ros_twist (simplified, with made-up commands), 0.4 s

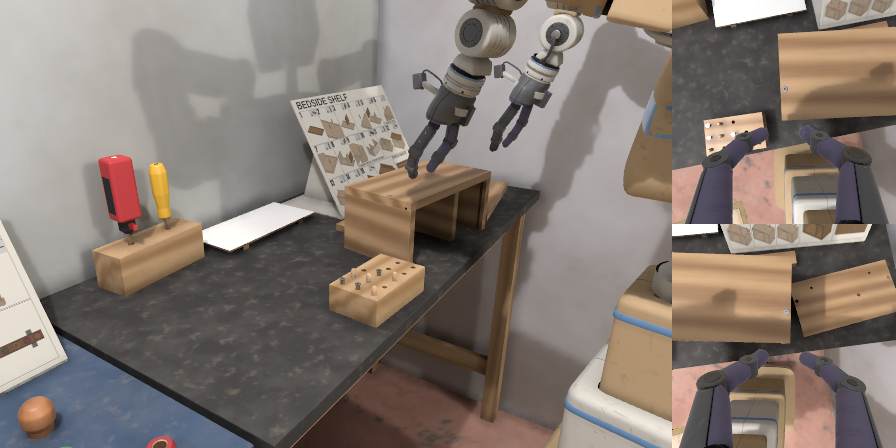R 414 -138 202, 39 0 -92, 0 -100 0, 36, tips 0 -26 146, 0 26 146. L 413 147 202, 39 0 -92, 0 -100 0, 36, tips 0 26 146, 0 -26 147. Base. Camera -78 883 430, 64 -68 -36, -73 -69 0

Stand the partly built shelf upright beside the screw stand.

right_twist: {linear: {x: 0.001, y: -0.001, z: -0.024}, angular: {x: 0.00, y: 0.00, z: 0.00}}
right_gripper: {position: 0.036}
right_thumb: {thumb_x: 0.000, thumb_y: 0.000, thumb_z: 0.000}
right_index: {index_x: 0.000, index_y: 0.000, index_z: 0.000}
left_twist: {linear: {x: 0.001, y: 0.000, z: -0.025}, angular: {x: 0.00, y: 0.00, z: 0.00}}
left_gripper: {position: 0.036}
left_thumb: {thumb_x: 0.000, thumb_y: 0.000, thumb_z: 0.000}
left_index: {index_x: 0.000, index_y: 0.000, index_z: 0.000}
cmd_vel: {linear: {x: 0.000, y: 0.000}, angular: {z: 0.000}}
